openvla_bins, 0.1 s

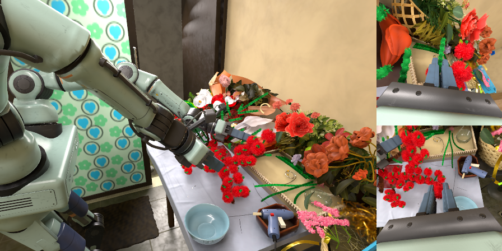R 73 102 575, 64 49 59, 44 39 -81, 18. L 223 47 799, 92 34 -20, -16 -14 -98, 9. Camera 1233, -1 -91 -42

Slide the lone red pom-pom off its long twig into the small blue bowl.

122 144 122 127 126 128 42 128 128 128 128 128 128 0
